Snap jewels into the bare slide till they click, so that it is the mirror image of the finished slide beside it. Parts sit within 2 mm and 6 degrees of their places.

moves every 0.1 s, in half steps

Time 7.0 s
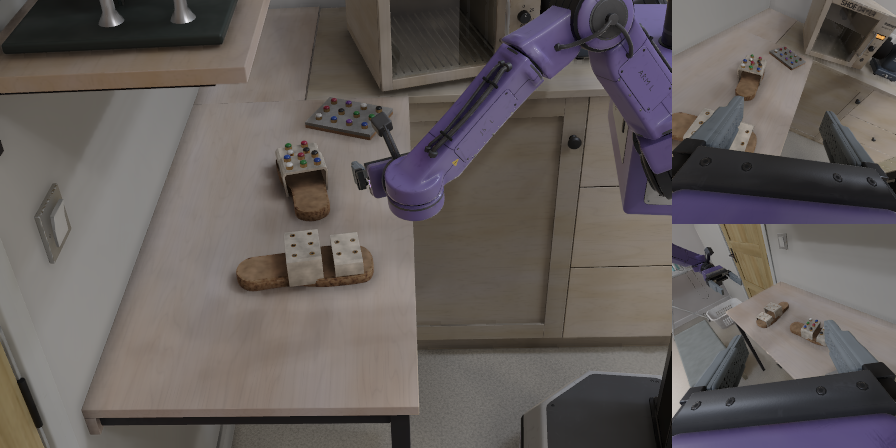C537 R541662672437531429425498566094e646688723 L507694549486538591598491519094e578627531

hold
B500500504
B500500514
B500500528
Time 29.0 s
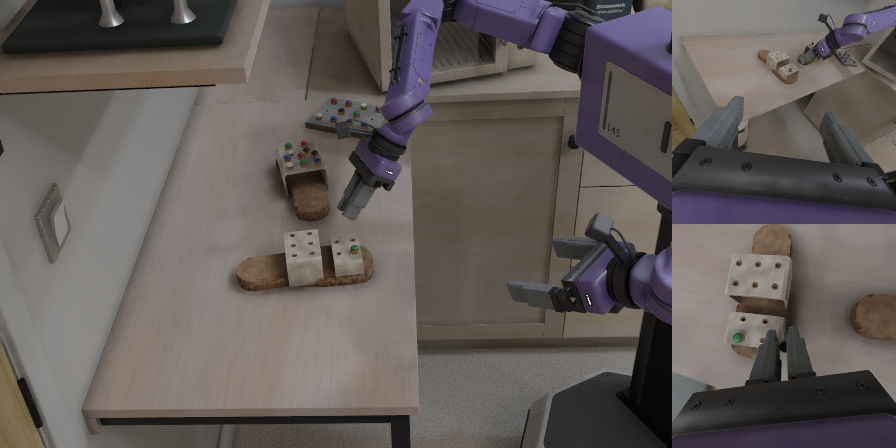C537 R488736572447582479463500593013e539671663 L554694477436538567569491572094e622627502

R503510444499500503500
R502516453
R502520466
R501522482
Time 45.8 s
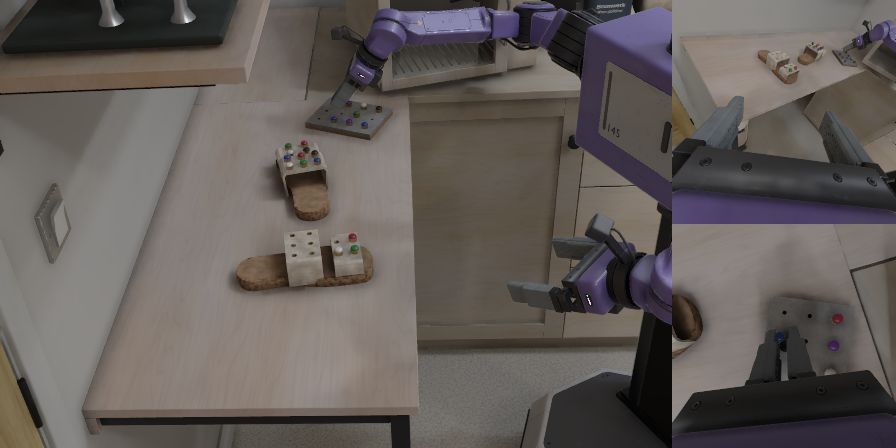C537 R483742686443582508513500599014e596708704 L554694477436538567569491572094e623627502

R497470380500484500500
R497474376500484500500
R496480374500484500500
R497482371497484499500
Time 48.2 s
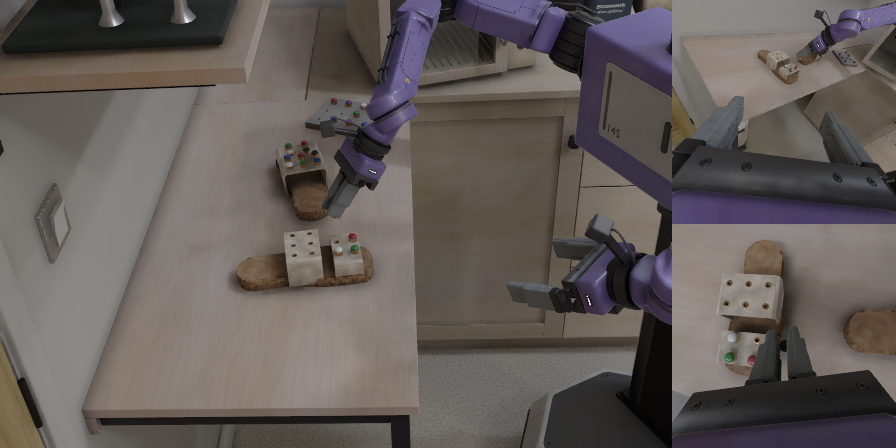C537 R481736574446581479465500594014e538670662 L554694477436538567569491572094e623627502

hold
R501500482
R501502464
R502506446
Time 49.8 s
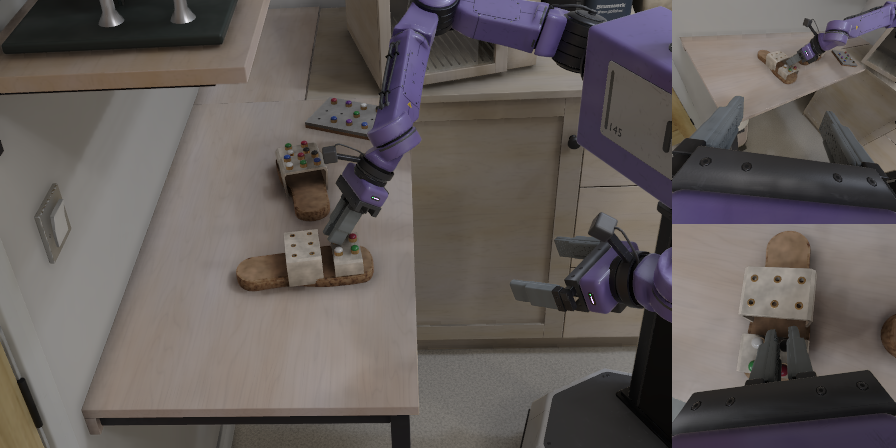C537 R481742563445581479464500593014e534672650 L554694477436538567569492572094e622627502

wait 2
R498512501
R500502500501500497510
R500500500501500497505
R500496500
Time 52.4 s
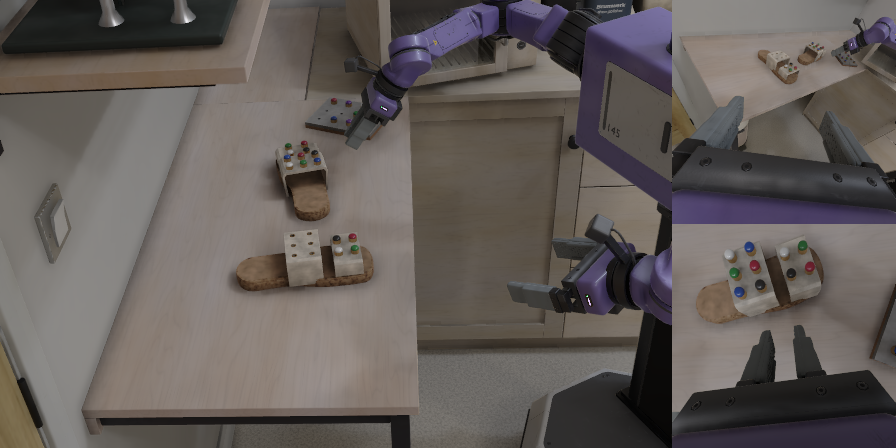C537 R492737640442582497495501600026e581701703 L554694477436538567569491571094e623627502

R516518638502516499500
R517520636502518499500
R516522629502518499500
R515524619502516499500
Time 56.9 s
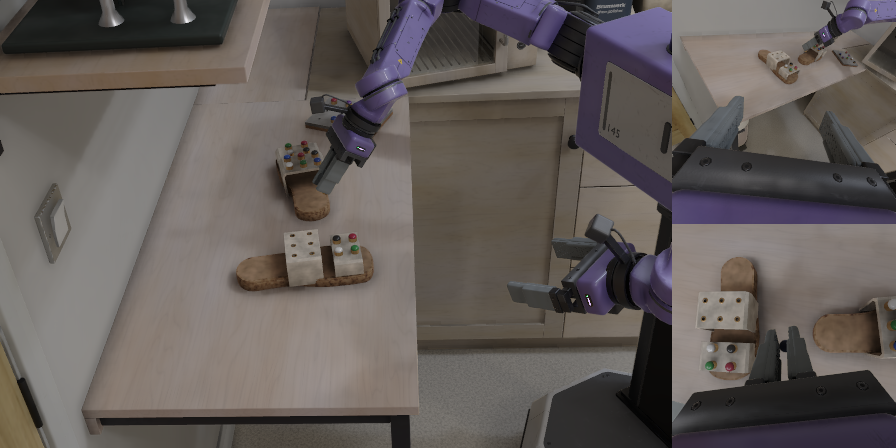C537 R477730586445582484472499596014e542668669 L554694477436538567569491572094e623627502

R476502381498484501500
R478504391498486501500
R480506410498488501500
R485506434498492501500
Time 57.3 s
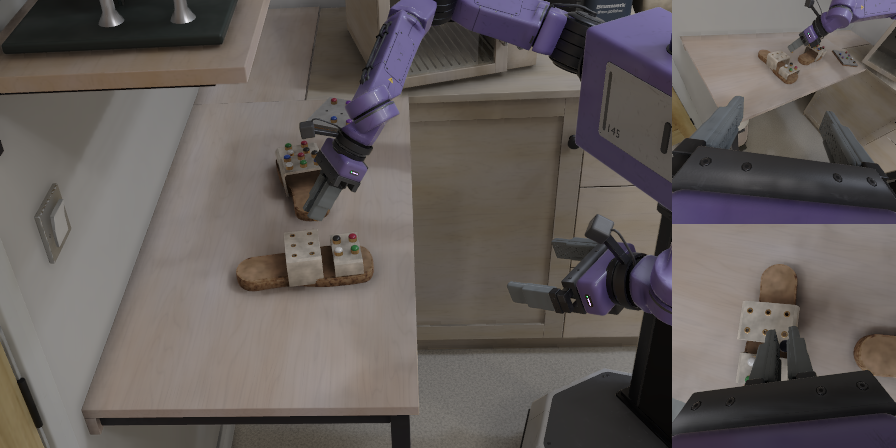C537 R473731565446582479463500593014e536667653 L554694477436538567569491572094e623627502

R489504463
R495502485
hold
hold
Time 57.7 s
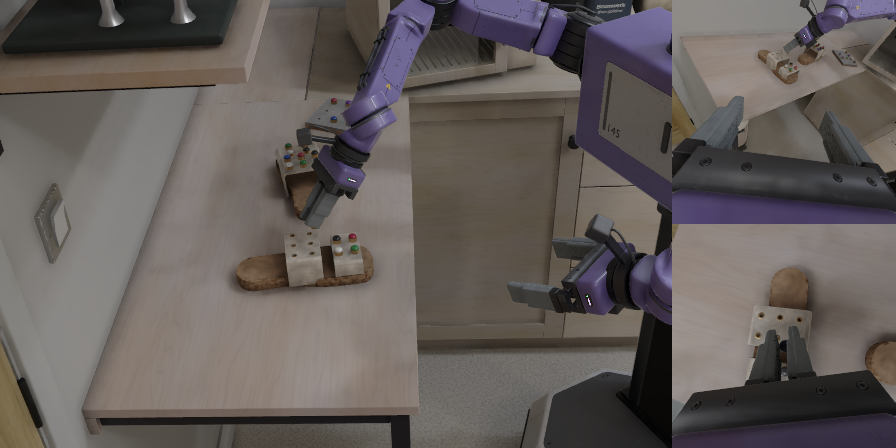C537 R472731561446581478462500592014e535668648 L554694477436538567569491572094e623627502

hold
R498500481
R497502464
R493506448
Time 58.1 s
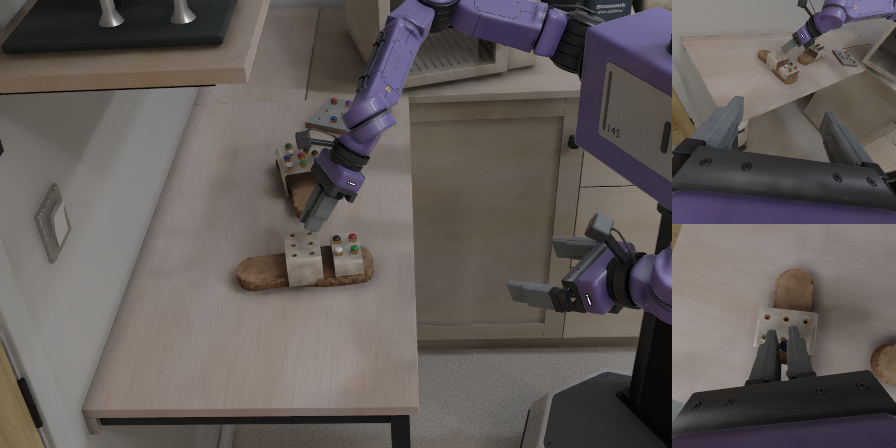C537 R471731558446582478462500592014e534668646 L554694477436538567569491572094e623627502

R493510446500498500500
R494516454
R497520466
R498522481500500500500
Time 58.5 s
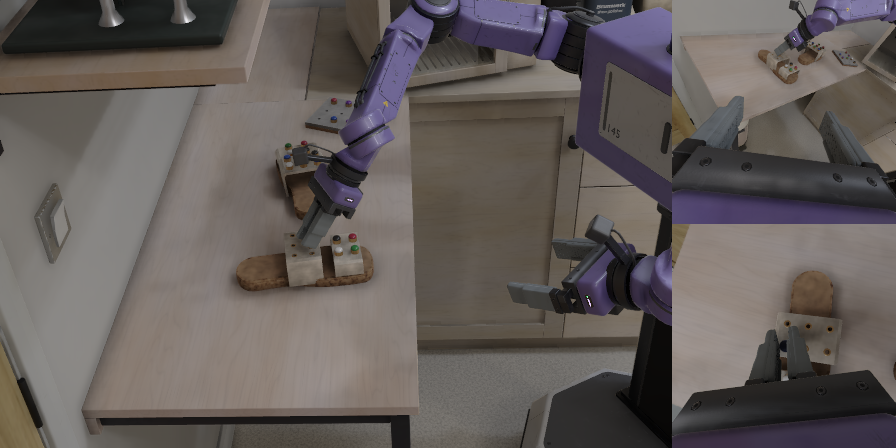C537 R470734551447582478461500592014e533669638 L554694477436538567569491572094e623627502

R498522492
R498520501
R499520503
R496524502
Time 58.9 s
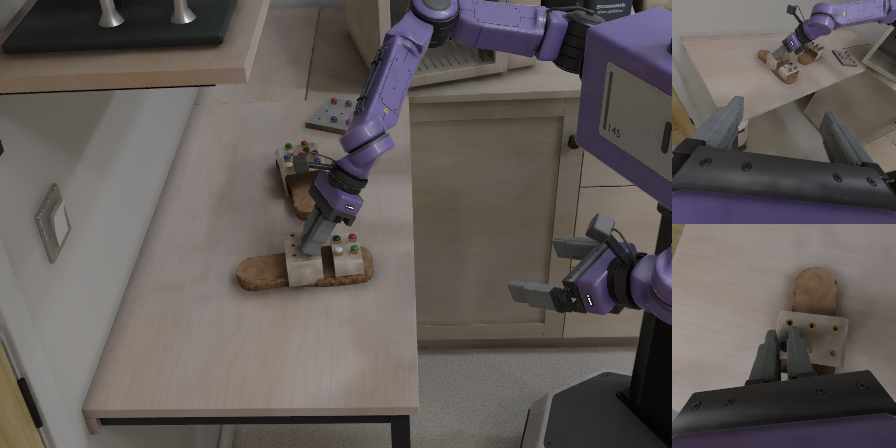C537 R470737550447581477461500592014e533671636 L554694477436538567569491572094e623627502

R496524502
R496526502
hold
hold
R498512501
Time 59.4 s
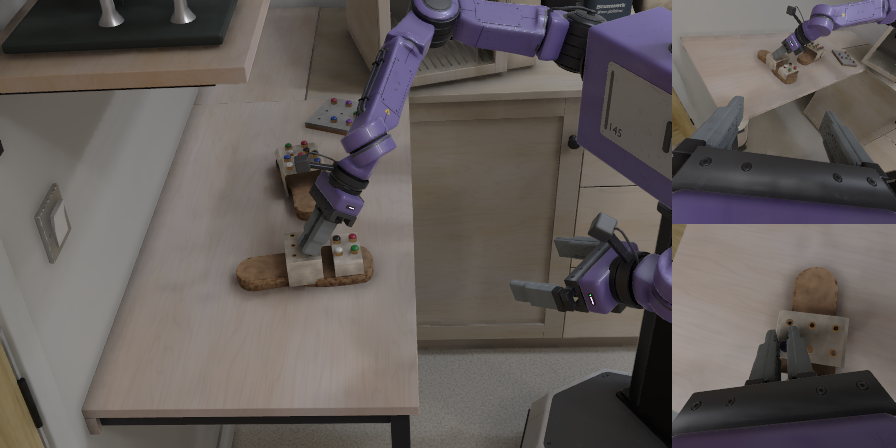C537 R471737550446581477461500592014e532671636 L554694477436538567569492572094e622627502

R500502500501500497510
R500500500501500497505
R499492498
hold
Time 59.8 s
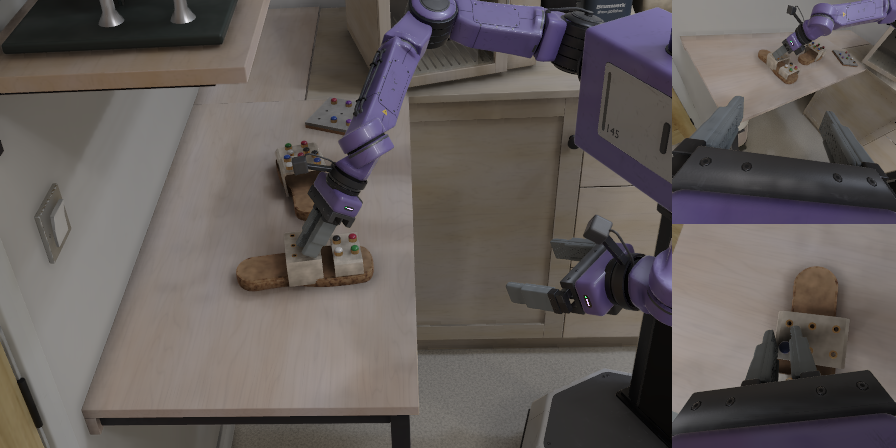C537 R470737550447582478461500592019e533671636 L553694477436538567569491571094e623627502

R504492500
R503480501
R500466504
R499460527500504500500
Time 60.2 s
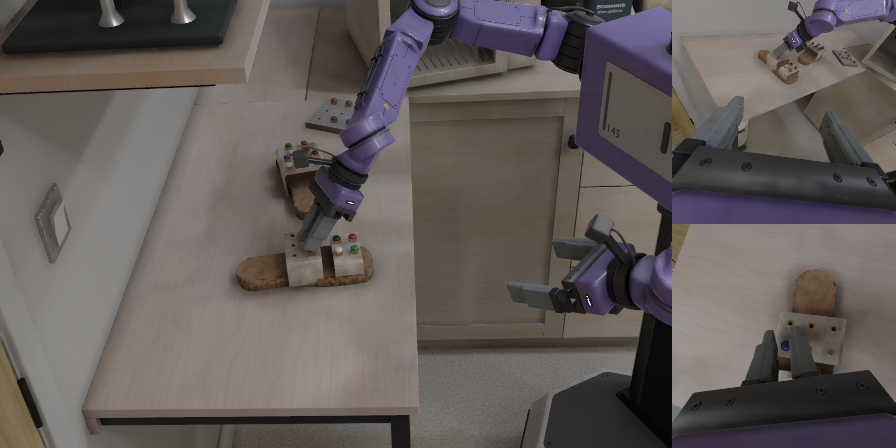C537 R471734550447582478461500592019e533670637 L553694477436538567569491572094e623627502

R502466556500510500507
R505476591500514500500
R507482614500518500500
R506488627500518500500
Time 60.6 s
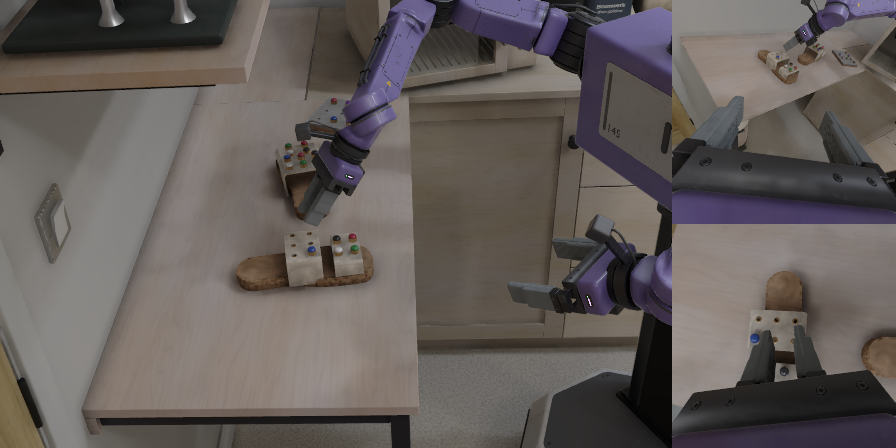C537 R471729562445581481468500595026e535666648 L554694477436538567569491571094e623627502

R506492632500520500500
R507498634500520500500
R507500634502520499500
R508502635502520499500e544526599
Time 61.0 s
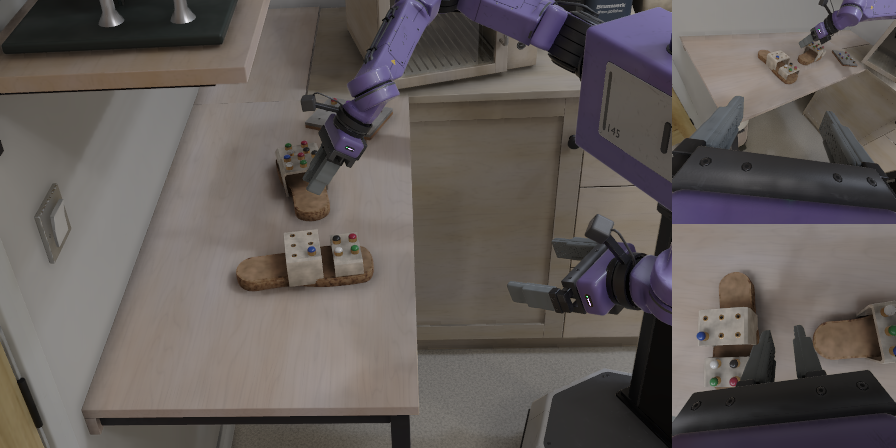C537 R473728588443581488480500598026e541667666 L554694477436538567569491571094e623627502

R506502636502522499500
R506504636500522500500
R505504634501522502500
R507508634501520502500
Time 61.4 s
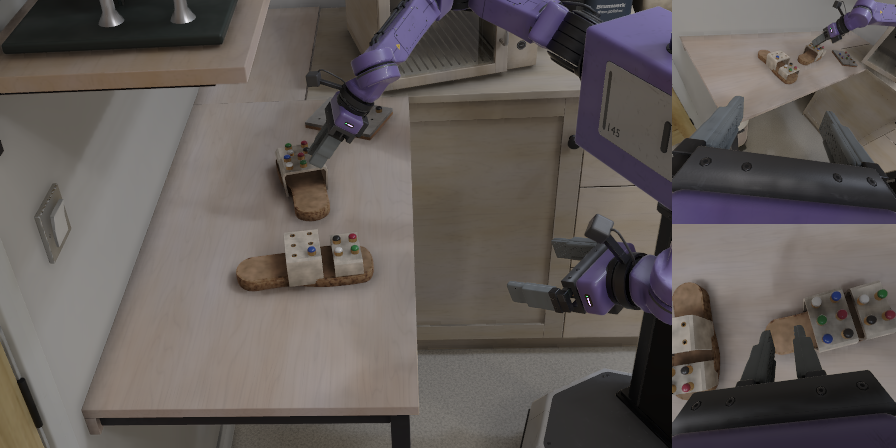C537 R474729612442581495493501600026e550673682 L554694477436538567569491571094e622627502

R508508635502520499500
R508510635502520499500
R508510635502520499500
R508512635503522501500
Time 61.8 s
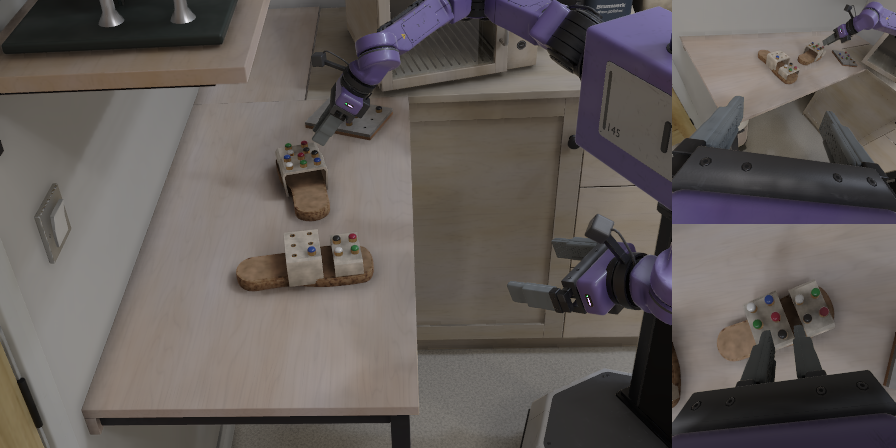C537 R475730635441581502504501600026e562684695 L554694477436538567569491571094e622627502

R508514635503522501500
R506514636500522500500
R506516636500520500500
R506516636502520499500
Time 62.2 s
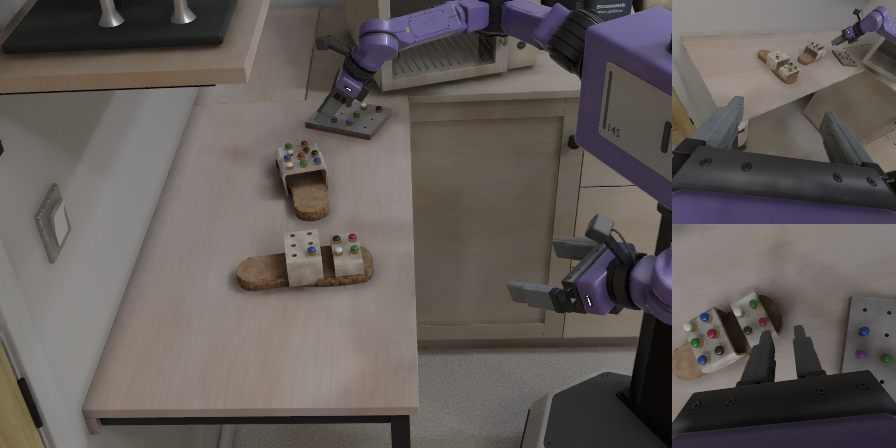C537 R476733658442581509516501599026e575698701 L554694477436538567569491571094e622627502

R508520635503520501500
R508520635503522501500
R508524635503522501500
R507524634502522499500
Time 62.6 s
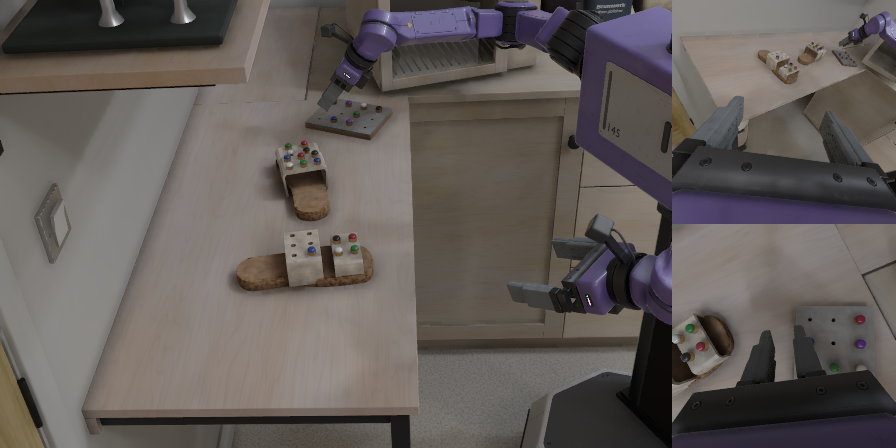C537 R478736682443581517528500596026e585706703 L554694477436538567569491571094e622627502

R508528631500520500500
R508530622500518500500
R508530611501518502500
R506528590503514501500
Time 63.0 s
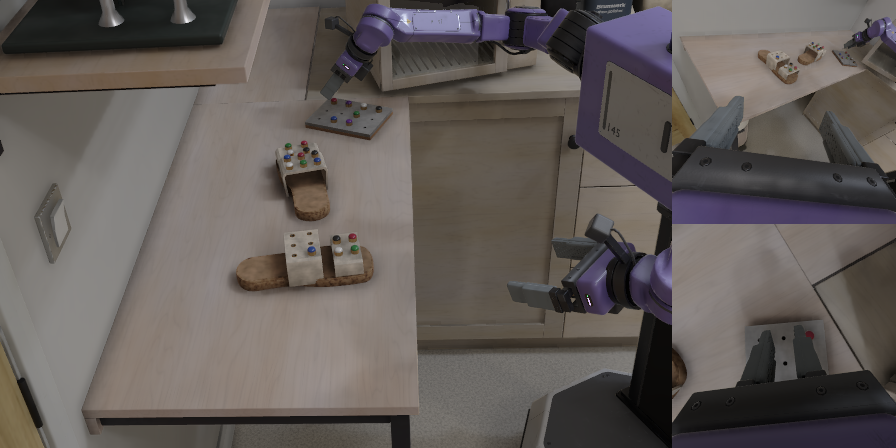C537 R479742703445581523539501592026e591710703 L554694477436538567569491571094e622627502

R504522566503512501500
R502514537
R500506515
hold
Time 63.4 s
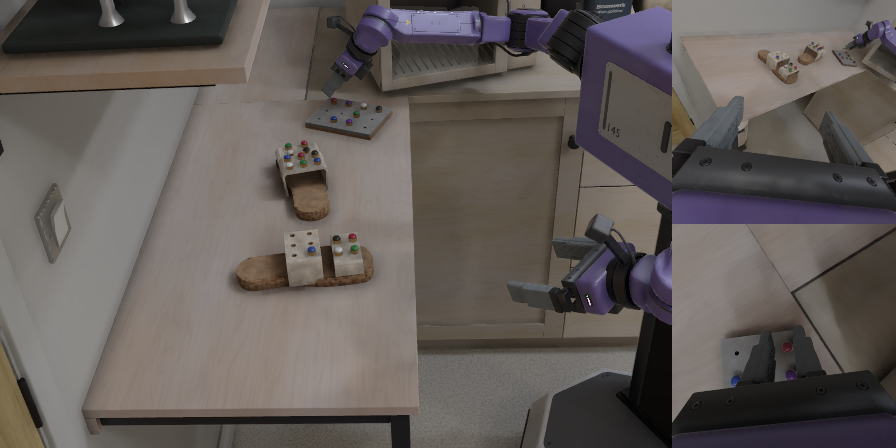C537 R479744709446580525542500591026e592711703 L554694477436538567569491572094e622627502

hold
R500514500
R500530500
R500536500
R500526500
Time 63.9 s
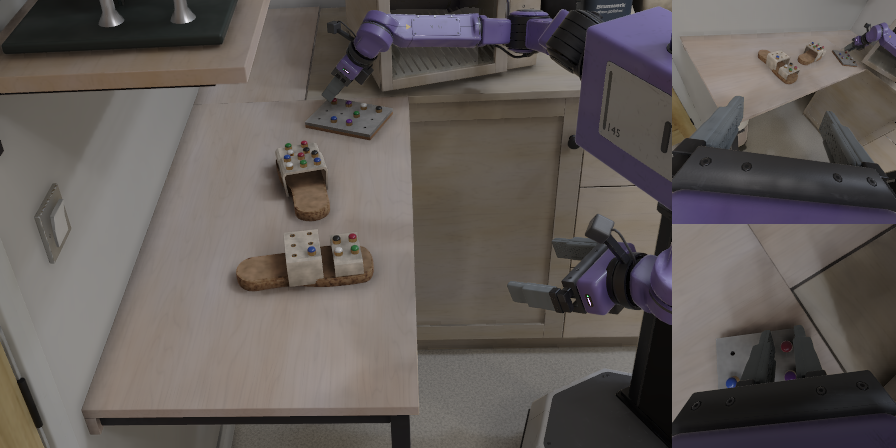C537 R479748709446580526542500591026e592712702 L554694477436538567569491572094e622627502

R500514500
hold
hold
R502500499500500500474
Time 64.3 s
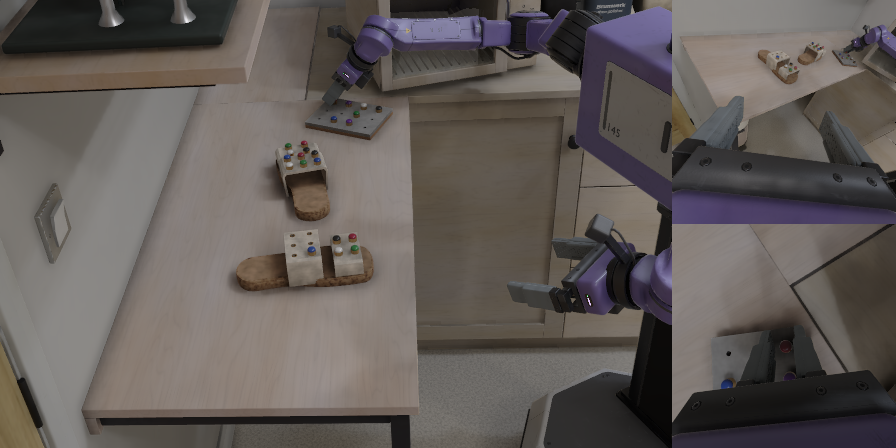C537 R479750709446580526542500591026e593713702 L554694477436538567569491572094e622627502

hold
hold
R500500500
R500498500
R500484500
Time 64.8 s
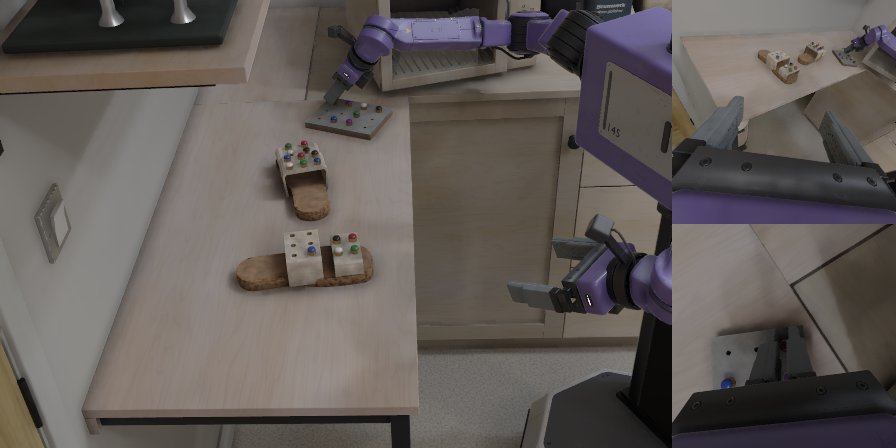C537 R480750709446580526542500591013e593713702 L554694477436538567569491572094e622627502

R498468496
R499456478500496500500
R497452455500492500500
R496452425500488500500
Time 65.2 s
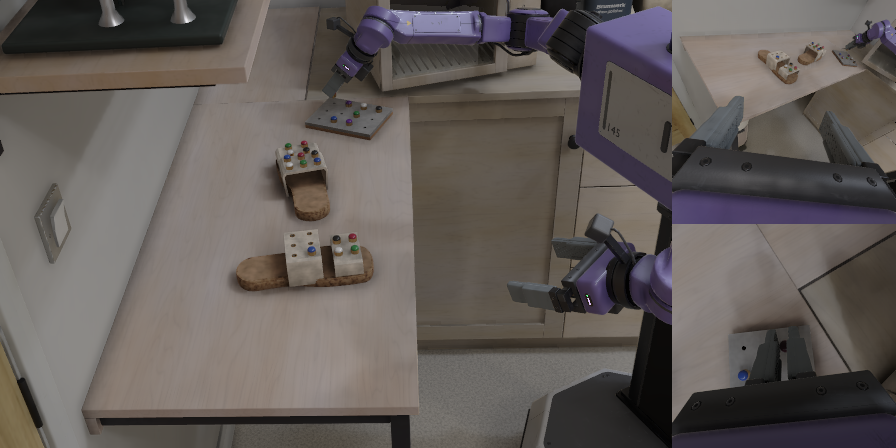C537 R479742705445580524540500592013e592711703 L554694477436538567569491572094e622627502

R492454402499486498500
R492458387499484498500
R493464380500482500500
R494470377498482501500
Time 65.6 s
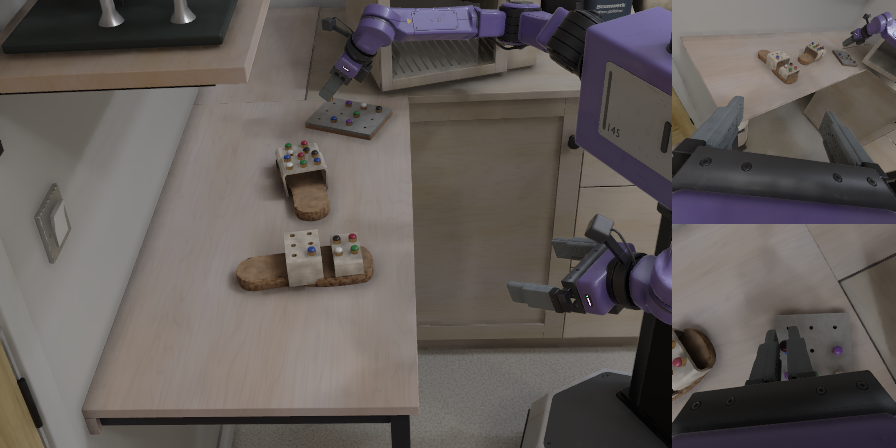C537 R478735685443580519531499595013e587707703 L554694477436538567569491572094e622627502

R493474375498482501500
R492476374497482499500
R492480374500482500500
R492482374500482500500
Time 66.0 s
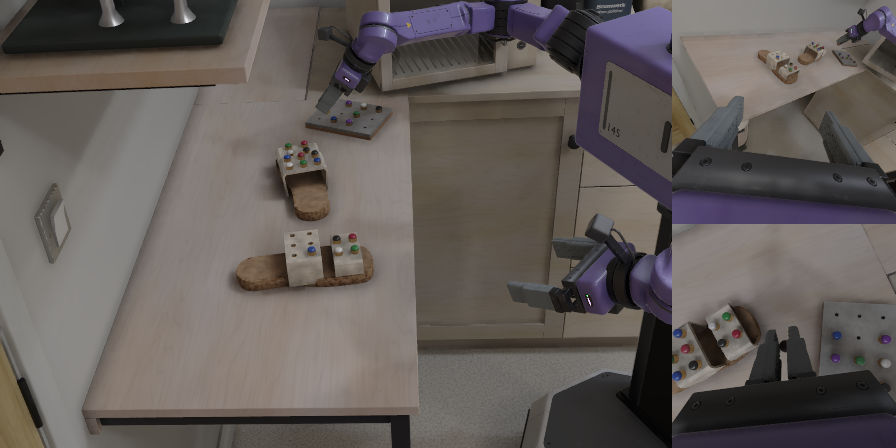C537 R477731663442580513521500598013e579701702 L554694477436538567569491572094e622627502

R492484374500482500500
R491486372498482501500
R493488371498482501500
R494490373498482501500
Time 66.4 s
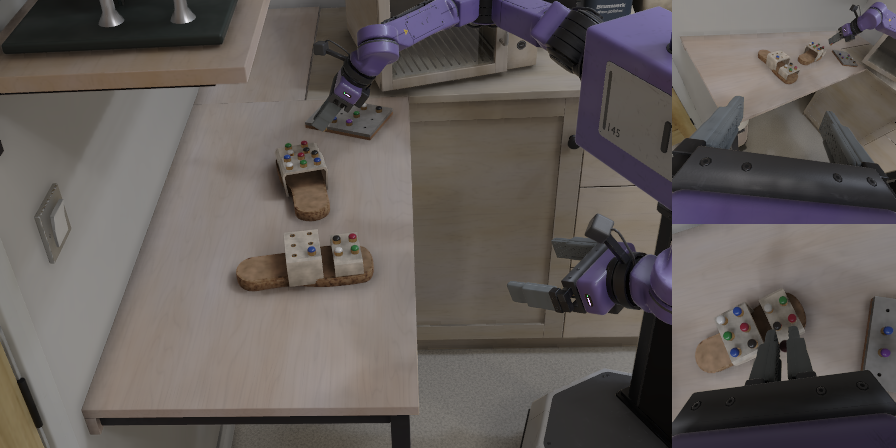C537 R475729641441580506510500599013e568690698 L554694477436538567569491572094e622627502

R494492373499480498500
R494494373499480498500
R493496371499480498500
R491496372498482501500
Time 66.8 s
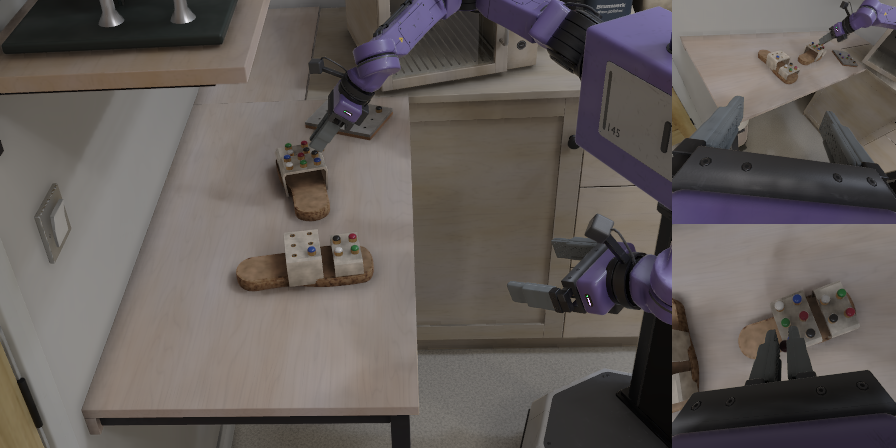C537 R474728619441581500499499600013e556677689 L554694477436538567569491572094e622627502

R491498372498482501500e437456421
R493498371498482501500
R493500371498482501500
R491502372498482501500
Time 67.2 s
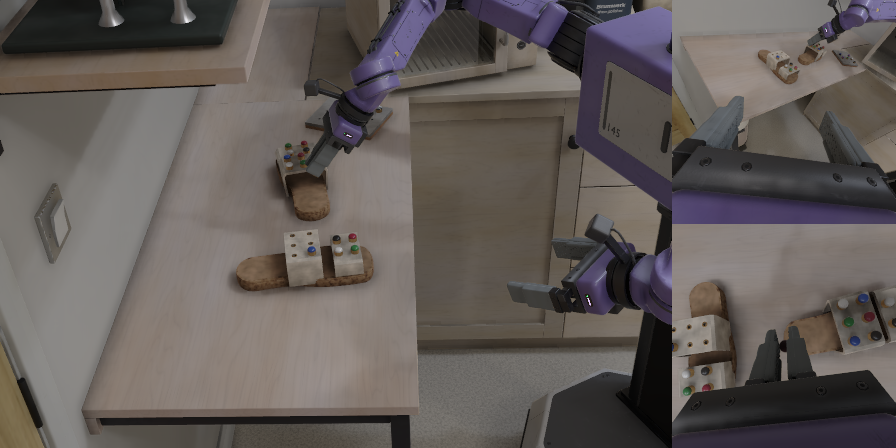C537 R473728599441581494490500599013e545669675 L554694477436538567569491572094e622627502

R492506374498482501500
R492508378498482501500
R494510388498484501500
R494510410500486500500
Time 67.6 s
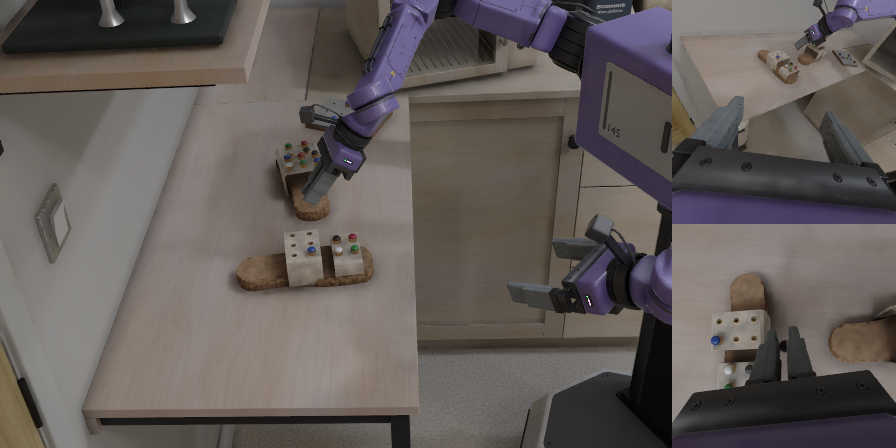C537 R471730576442581488479500598013e538667659 L554694477436538567569491572094e622627502

R496510434498490501500
R497506464
R499502483
R498498496500498500500
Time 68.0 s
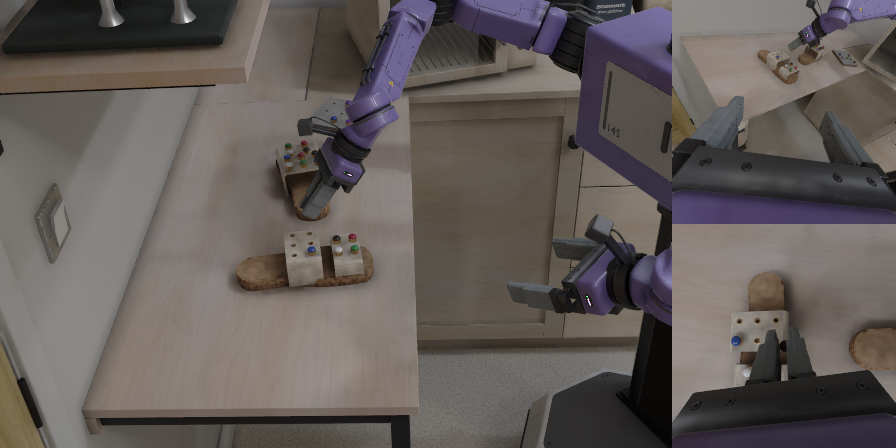C537 R471731569442580485476500597013e536667652 L554694477436538567569491572094e622627502

R500500500
hold
R499500498
R499500483
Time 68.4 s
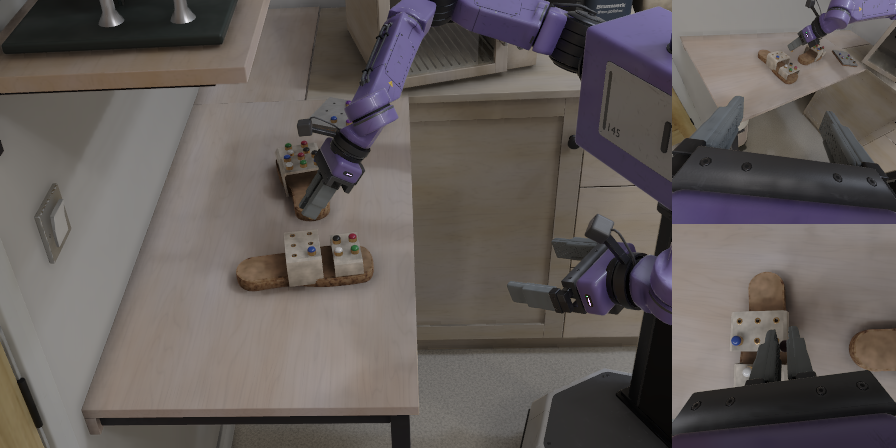C537 R471731569443581485475500597013e536667652 L554694477436538567569491572094e622627502

R497502464
R496506449
R494510445
R496516453
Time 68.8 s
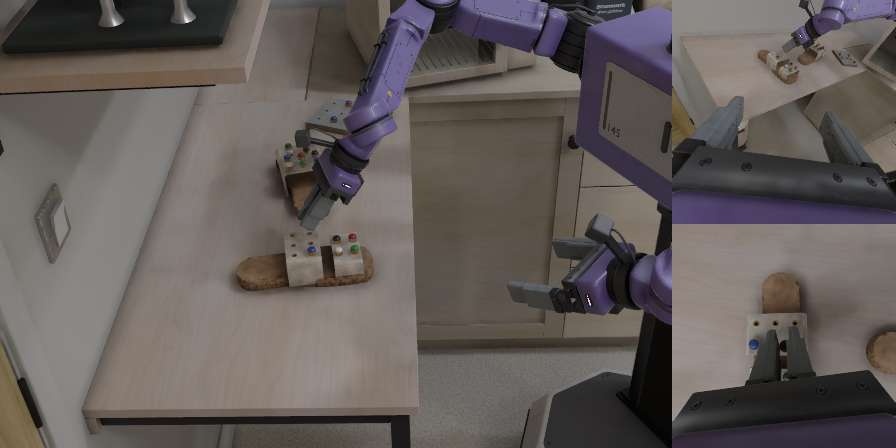C537 R470732561443581486475500597013e534667644 L554694477436538567569491572094e622627502

R497520466
R499522483
R499522494
R498520501
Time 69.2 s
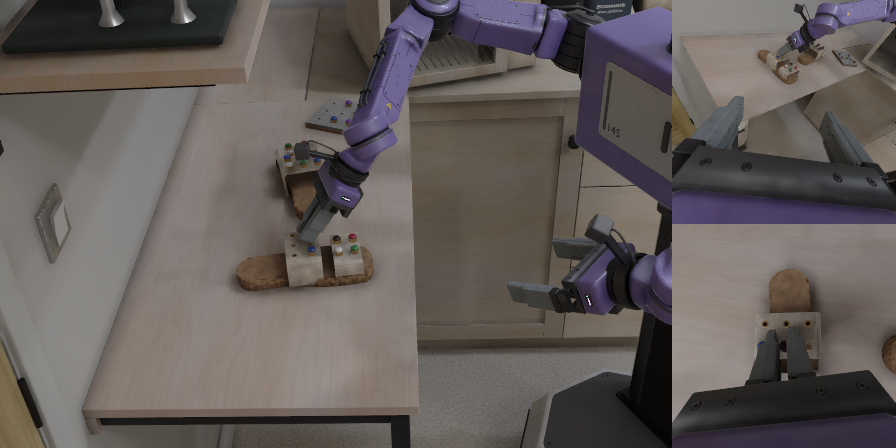C537 R469736557443581485475500597013e533669640 L554694477436538567569491572094e622627502

R498520501
R496522502
R496524502
hold
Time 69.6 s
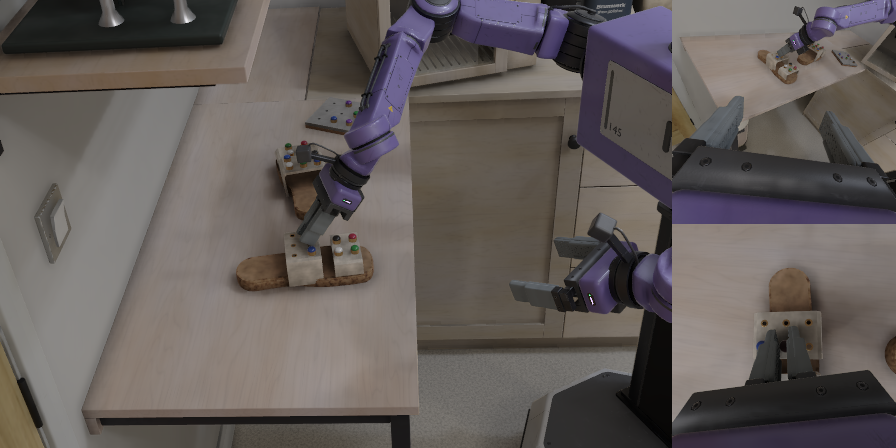C537 R470737557442580485475500597013e533670640 L554694477436538567569492572094e622627502

hold
R495524503
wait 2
R498510501
R500500500501500497510
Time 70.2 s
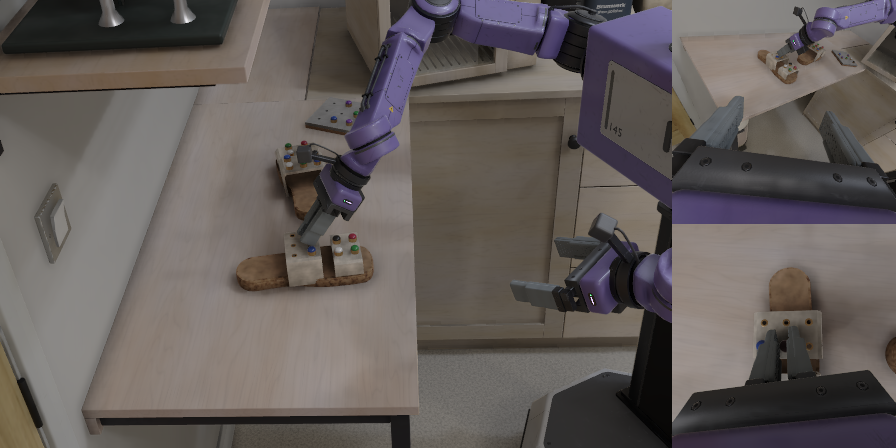C537 R470737557442580485475500597013e533670640 L554694477436538567569492572094e622627502

R500498500501500497505
hold
hold
R504494498
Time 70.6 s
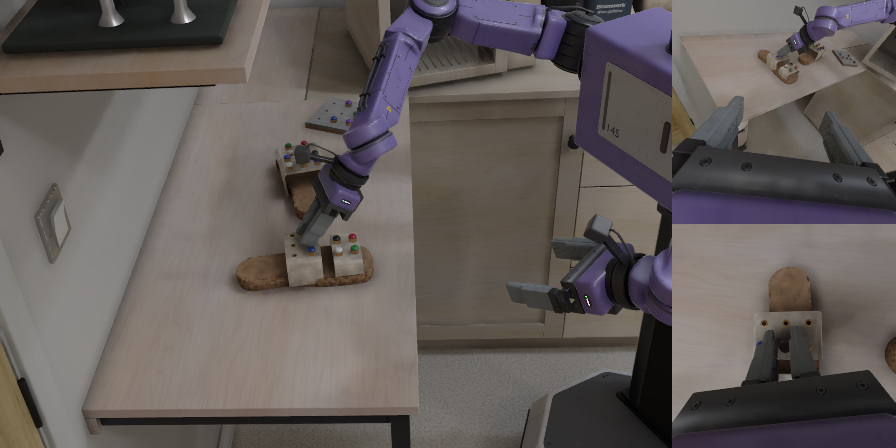C537 R469737557443580485475500597018e533670640 L553694477436538567569491571094e622627502

R502480499
R500466504500502500500
R506464526500504500500
R515472555500506500507
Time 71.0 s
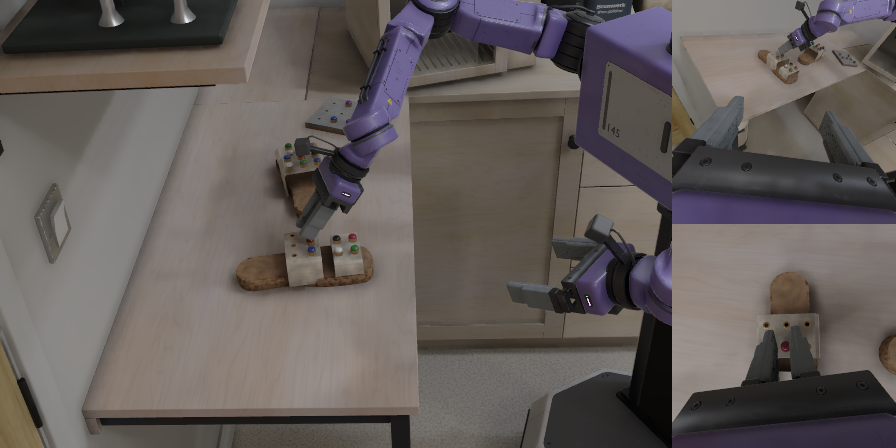C537 R470733558442580485476500597018e534668641 L553694477436538567569491572094e622627502

R523484587500508500500
R526488607500510500500
R529496619501514497500
R530500623501514497500
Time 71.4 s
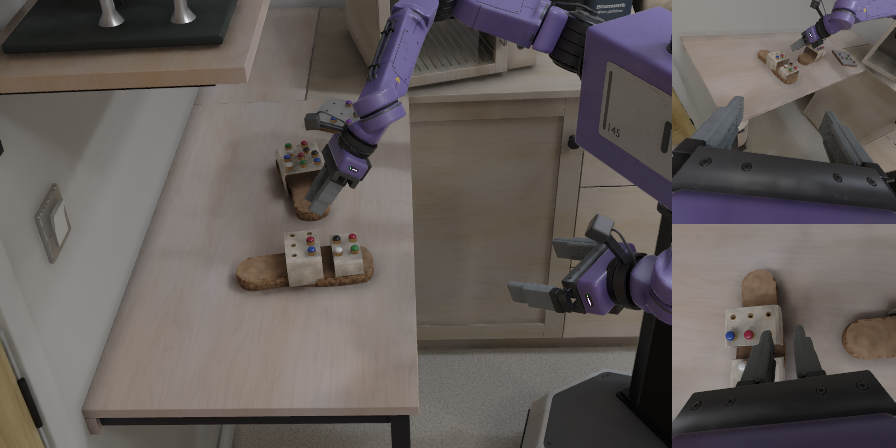C537 R474730575441580488481500598025e537666656 L554694477436538567569491571094e622627502

R531502624501514497500
R532504626502514499500
R532504626502514499500
R533506628502514499500
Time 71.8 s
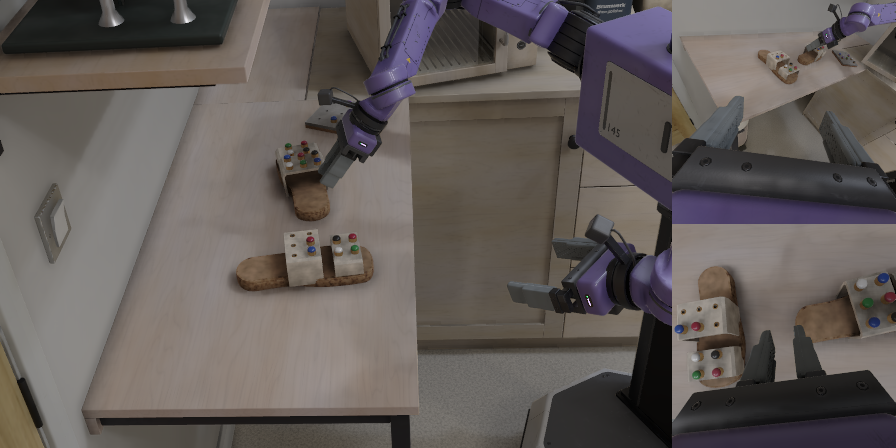C537 R480730596441581493489500599025e546669675 L554694477436538567569491571094e622627502

R532506626502514499500
R532508626501514497500
R531510624501514497500
R532512626501514497500
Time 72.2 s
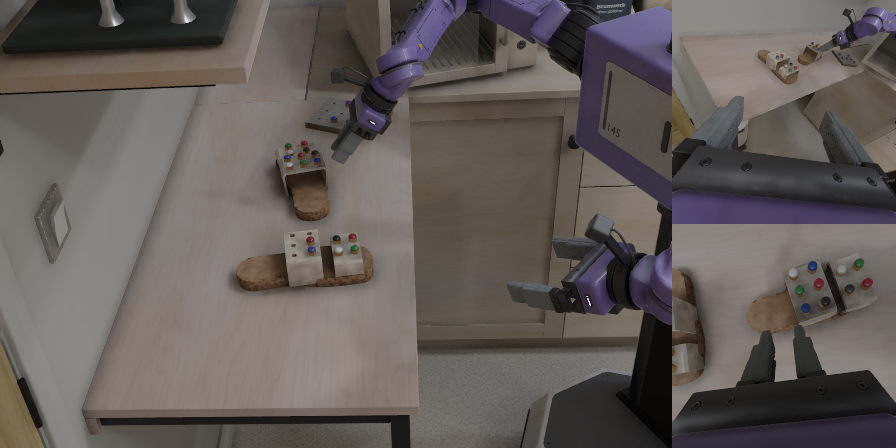C537 R485731618442581498497501600025e559680692 L554694477436538567569491571094e622627502

R532512626502514499500
R532514626502514499500
R532514626502516499500e606606533
R532516626502516499500e608586523
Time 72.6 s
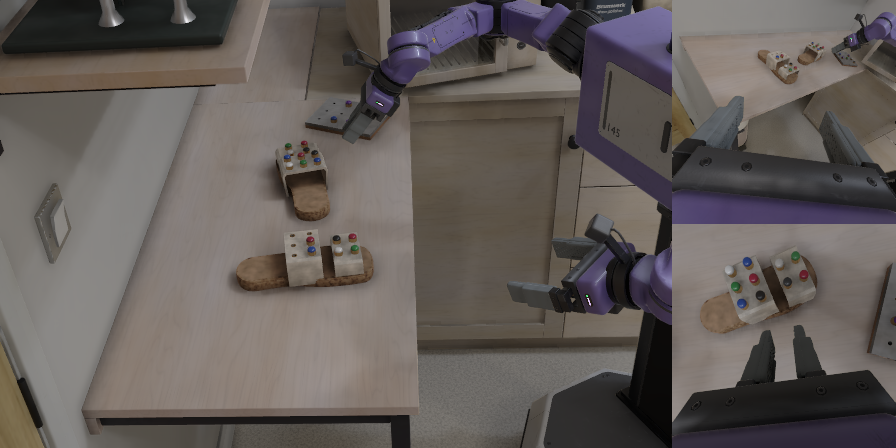C537 R490733637442581502504501600025e577701701 L554694477436538567569491571094e622627502

R530516627502516499500
R530516627502514499500
R533518628502514499500
R533520628502514499500
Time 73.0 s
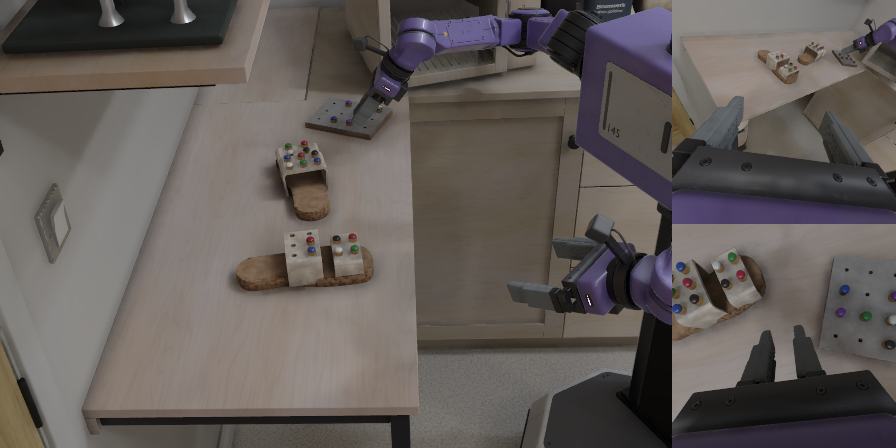C537 R496736661442582507513501599025e595712703 L554694477436538567569491571094e623627502

R533522628502514499500
R531524624502514499500
R531526618501514497500
R527528606501512497500
